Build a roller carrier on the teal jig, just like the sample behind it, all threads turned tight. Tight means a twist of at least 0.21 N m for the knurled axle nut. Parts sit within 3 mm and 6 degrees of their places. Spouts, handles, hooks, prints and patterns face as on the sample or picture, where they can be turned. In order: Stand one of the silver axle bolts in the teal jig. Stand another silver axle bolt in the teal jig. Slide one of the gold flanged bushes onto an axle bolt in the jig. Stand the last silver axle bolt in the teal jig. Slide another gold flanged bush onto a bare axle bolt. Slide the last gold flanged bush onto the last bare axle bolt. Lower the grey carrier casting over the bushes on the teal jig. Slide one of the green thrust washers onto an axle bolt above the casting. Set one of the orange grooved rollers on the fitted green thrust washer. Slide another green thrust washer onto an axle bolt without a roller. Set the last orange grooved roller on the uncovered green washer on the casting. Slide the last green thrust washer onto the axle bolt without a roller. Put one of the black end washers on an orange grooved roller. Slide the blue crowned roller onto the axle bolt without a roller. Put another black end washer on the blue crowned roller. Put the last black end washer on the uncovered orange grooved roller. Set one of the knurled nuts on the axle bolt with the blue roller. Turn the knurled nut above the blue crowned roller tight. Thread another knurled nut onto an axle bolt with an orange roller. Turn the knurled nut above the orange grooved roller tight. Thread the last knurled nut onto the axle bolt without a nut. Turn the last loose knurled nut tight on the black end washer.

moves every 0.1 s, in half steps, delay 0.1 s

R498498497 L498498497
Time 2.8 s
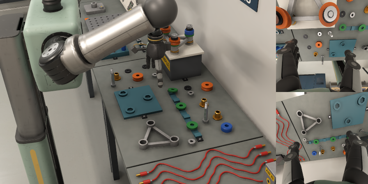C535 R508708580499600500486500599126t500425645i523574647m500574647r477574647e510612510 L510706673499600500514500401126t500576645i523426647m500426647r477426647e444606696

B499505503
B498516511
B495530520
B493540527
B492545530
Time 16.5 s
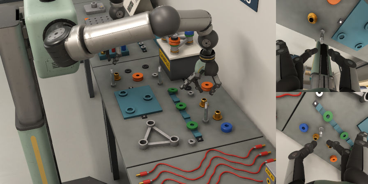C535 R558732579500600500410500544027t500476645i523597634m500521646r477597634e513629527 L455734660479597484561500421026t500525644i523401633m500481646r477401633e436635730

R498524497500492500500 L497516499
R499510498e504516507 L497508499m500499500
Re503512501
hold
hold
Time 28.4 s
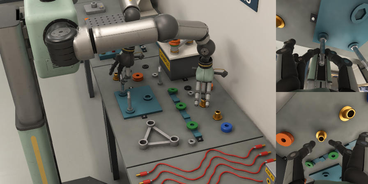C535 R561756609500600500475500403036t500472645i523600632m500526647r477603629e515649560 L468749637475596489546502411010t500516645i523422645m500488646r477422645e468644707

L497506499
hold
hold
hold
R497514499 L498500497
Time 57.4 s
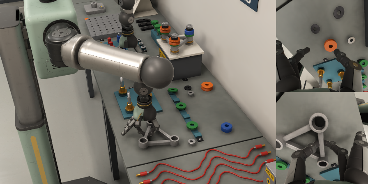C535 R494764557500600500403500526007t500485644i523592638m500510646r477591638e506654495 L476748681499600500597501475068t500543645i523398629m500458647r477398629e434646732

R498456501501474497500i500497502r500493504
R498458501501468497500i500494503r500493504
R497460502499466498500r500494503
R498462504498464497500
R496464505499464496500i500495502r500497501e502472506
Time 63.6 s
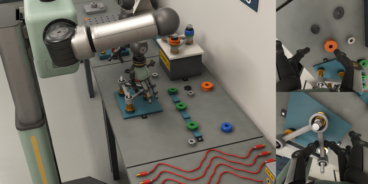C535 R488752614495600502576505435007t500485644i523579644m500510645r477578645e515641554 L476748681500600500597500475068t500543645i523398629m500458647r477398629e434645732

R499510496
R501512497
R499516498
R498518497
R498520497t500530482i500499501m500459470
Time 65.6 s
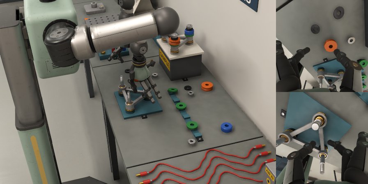C535 R488750614495600502575505434035t500472645i523598633m500525647r477599633e515640554 L476748681500600500597500475068t500543645i523398629m500458647r477398629e434646732

R510458505501532497500t500488500i500504497m500512500r500504497
R517470508501536497500t500492500m500508500
R523472514501538497500t500496500
R524476515502536499500t500499500
R524478515501536497500
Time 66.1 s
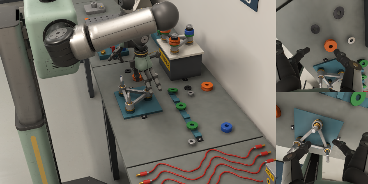C535 R493740617498600504552504415060t500460645i523603629m500537647r477602629e514634551 L476748681499600500597500475068t500543645i523398629m500458647r477398629e434646732

R524480515501536497500
R525478517501538497500
R527480516501538497500
R528482518501536497500
R527482516499536498500e495490518
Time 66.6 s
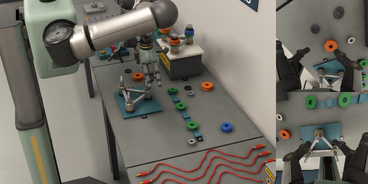C535 R501735622502600504519503402060t500460645i523602629m500537647r477603629e514633553 L476748681500600500597500475068t500543645i523398629m500458647r477398629e434646732

R527482516499536498500
R528484518499536496500
R528484518498536497500e492488524
R528484518499538498500e486474530
R529486519501538497500
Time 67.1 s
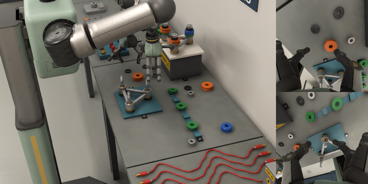C535 R509730627505600501485502401060t500460645i523602629m500537647r477603629e512630558 L476748681500600500597500475068t500543645i523398629m500458647r477398629e434646732

R531490518501536497500
R530492516499536498500
R531496518497536499500e486494538
R531502518498536497500e484492541
R529506519498538497500e489510538
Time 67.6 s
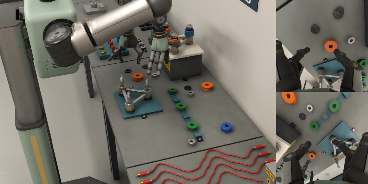C535 R518729633506600497452501412060t500460645i523602629m500537647r477603629e510628565 L477748681499600500597501475068t500543645i523398629m500458647r477398629e434645732

R525514517499538498500e492522536
R523522514499536498500e493526533
R521528510499536498500e495534532
R514532507497536499500
R510534505497536499500
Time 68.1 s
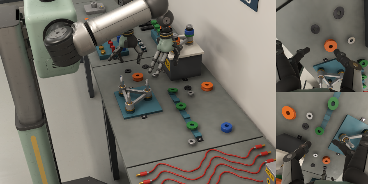C535 R525735637506600493424500435060t500460645i523602629m500537647r477603629e507633574 L476748681500600500597500475068t500543645i523398629m500458647r477398629e435645732

R508534505499536498500
R507536503499538498500
R506536501497536499500
R503534501497534499500
R500520500499520498500
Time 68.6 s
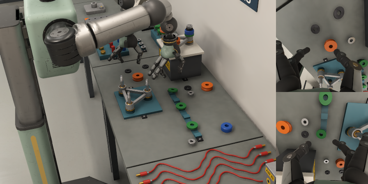C535 R527745639503599488406499465060t500460645i523602629m500537647r477603629e506643581 L476748681500600500597500475068t500543645i523398629m500458647r477398629e435645732

R498506497500506500500
hold
hold
R499514498500516500500
R502530499499532498500
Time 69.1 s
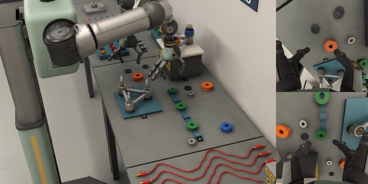C535 R527747639502599488404499472060t500460645i523602629m500537647r477603629e505646582 L476748681500600500597500475068t500543645i523398629m500458647r477398629e435645732

R502538499497536499500
R502538499498536501500
R499536498498538501500
R499530496498534501500
R498518497500520500500
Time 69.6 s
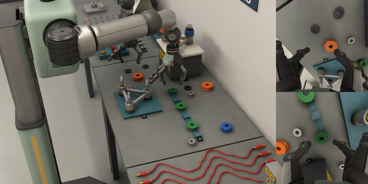C535 R527758639497599486400498507060t500460645i523602629m500537647r477603629e502656587 L476748681499600500597500475068t500543645i523398629m500458647r477398629e435645732

R498508497500508500500
hold
hold
hold
hold
R498510494
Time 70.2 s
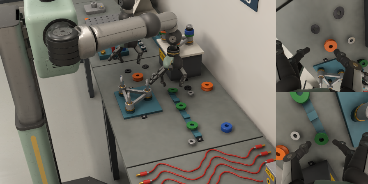C535 R527760640496599486401497513060t500460645i523602629m500537647r477603629e501659589 L476748681500600500597500475068t500543645i523398629m500458647r477398629e435645732

R498524494501500502500t500502500m500498500
R497528495t500505500m500495500
R498522497
R498514497500500500500t500505500m500495500
R498510497t500505500m500495500
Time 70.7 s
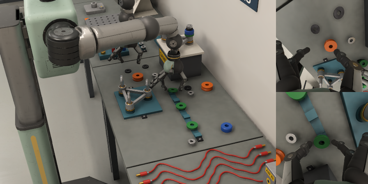C535 R528765639495599486401496513052t500464645i523602629m500534647r477603629e500663590 L476748681500600500597500475068t500543645i523398629m500458647r477398629e435645732

Rt500505500m500495500
Rt500505500m500494500
Rt500505500m500494500
Rt500503500m500495499r500499501
R497494495t500507498i500497503m500488496r500496504
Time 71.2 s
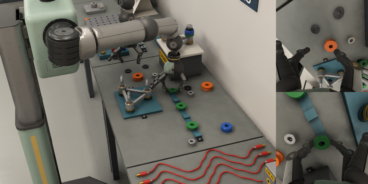C535 R528766639494599486401496513043t500468645i523602629m500529647r477603629e499664591 L476748681500600500597500475068t500543645i523398629m500458647r477398629e435645732

R497488495t500511497i500494505m500482494r500494505
R498474497t500512496i500494505m500482494r500494505
R498458497t500514497i500494505m500481495r500494505
R496432498500498500500t500513497i500494505r500494505e512444492
R493410497503494501500i500494505r500493505e515418483 Le503496498
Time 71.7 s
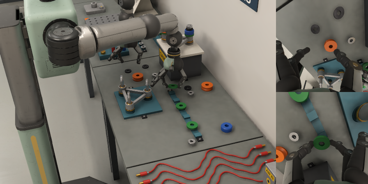C535 R528760639495599486401496513041t500469645i523596635m500528646r477596635e500660589 L476748681499600500597500475068t500543645i523398629m500458647r477398629e435645732

R481402493504484499500i500494504e520410468
R464410492509476499500e519412456
R440430492509472499500r500496502e514422455
R418448491509472499500r500496503e510442460
R405466493510470501500i500503498r500495503e511466462
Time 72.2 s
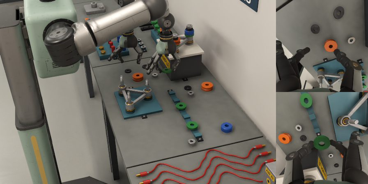C535 R518737638498600491400498494041t500469645i523585642m500528647r477588641e506637579 L476748681499600500597500475068t500543645i523398629m500458647r477398629e435645732

R402480492510470501500e509480470
R398488490508472502500r500500499e506488480
R396492491509472503500r500500499e502492489
R397496493509472503500r500498501
R399498492509472503500r500495503
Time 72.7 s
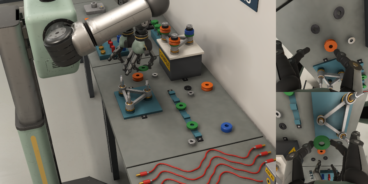C535 R491733637499600500406499466041t500469645i523585642m500528647r477584642e508630571 L476748681499600500597500475068t500543645i523398629m500458647r477398629e435645732

R400504493509472503500
R407510493509470503500
R434518493509472503500
R461522495509474506500
R482516495505484504500
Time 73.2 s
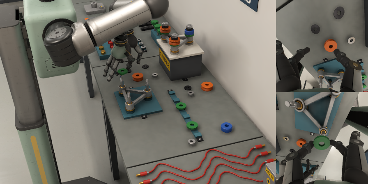C535 R468736636495600508418500443041t500469645i523586642m500528647r477579645e508632573 L476748681500600500597500475068t500543645i523398629m500458647r477398629e435645732

R495508496
hold
hold
hold
R499504498 L513504487
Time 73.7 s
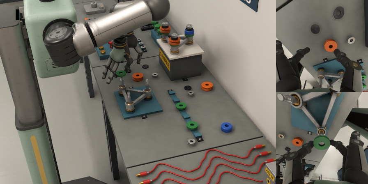C535 R467738635493599509421500439041t500469645i523586642m500528647r477579645e508634572 L476748681500600500597500475068t500543645i523398629m500458647r477398629e435645732

R500510500 L529510474
R502512499 L536524467
R501512497 L535534470
R499514498 L523538480
R497516499 L508534490
